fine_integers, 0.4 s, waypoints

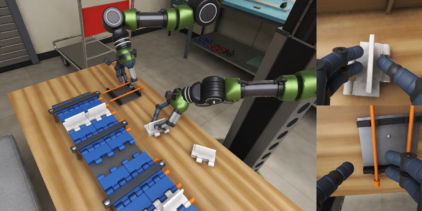R 564 -229 100, 0 0 -100, 28 -96 0, 39, tips 0 -29 145, 12 28 147, -12 28 147. L 513 -22 41, 71 4 -71, 6 -100 0, 17, tips 0 19 145, 12 -16 146, -12 -15 147. Base. Camera 742 414 581, -34 -65 -68, -91 40 7
56427,-22862,9977,31093,4414,-74,3928,0,-2866,14531,1152,2772,14663,-1152,2772,14663,51348,-2179,4061,-28770,-784,-11947,1682,0,1856,14496,1151,-1575,14644,-1152,-1498,14673,0,0,0

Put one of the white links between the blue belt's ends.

56521,-22870,9930,31148,4319,25,3965,0,-2869,14502,1152,2824,14644,-1151,2825,14644,51435,-2180,4115,-28781,-788,-11938,311,0,1074,14571,1151,-798,14652,-1151,-727,14678,-2,-11,1
